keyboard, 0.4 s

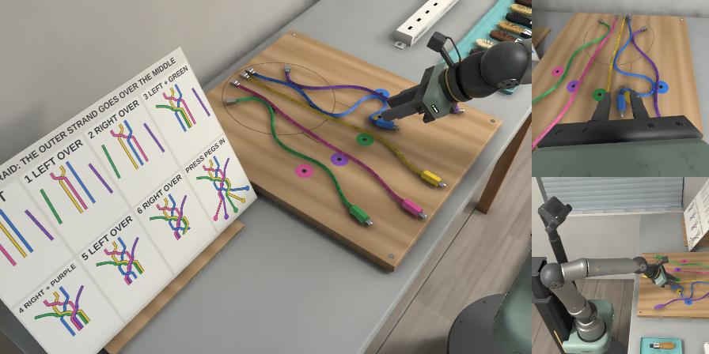R 239 700 797, -68 67 29, 39 0 92, 34. Camera 751, 0 75 66, 100 0 0

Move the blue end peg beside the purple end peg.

> a1 f30
